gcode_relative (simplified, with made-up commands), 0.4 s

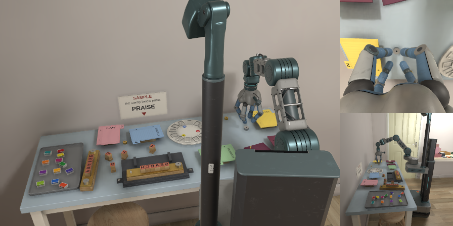R 609 -32 67, 0 0 -100, 49 87 0, 35, tips 0 -27 157, 27 0 158, 0 27 158, -27 0 158. Base. Camera -758 192 920, 85 9 -52, 8 -100 -4

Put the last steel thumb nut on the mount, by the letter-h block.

G91 G1 X-0.1 Y0.6 Z-2.7 A0.0 B0.0 C0.0 S35.0
